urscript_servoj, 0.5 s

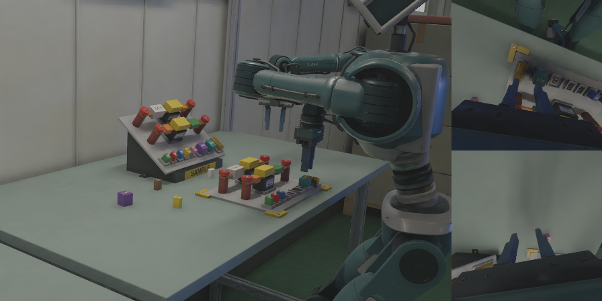R joints 111 73 -112 114 -86 86 -55, 398 -347 127, 0 0 -100, -100 -7 0, 36. L joints 93 -11 -100 105 -91 80 -71, 239 -124 67, 1 0 -100, 13 99 0, 31. Torso joints 368. Base. Camera -12 1431 480, 30 -92 -24, -94 -32 7
servoj([1.9303, 1.2752, -1.9465, 1.9819, -1.4923, 1.5049, -0.9539]) # right
rq_move(172) # right
servoj([1.6151, -0.2003, -1.7479, 1.8342, -1.5870, 1.3876, -1.2428]) # left
rq_move(182) # left
set_torso([0.368])
set_base([0.000, 0.000, 0.0000])

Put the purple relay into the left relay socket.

servoj([1.6956, 0.1853, -1.7175, 2.0439, -1.5754, 1.4069, -0.8218]) # left
rq_move(149) # left
set_base([0.000, 0.000, -0.0001])
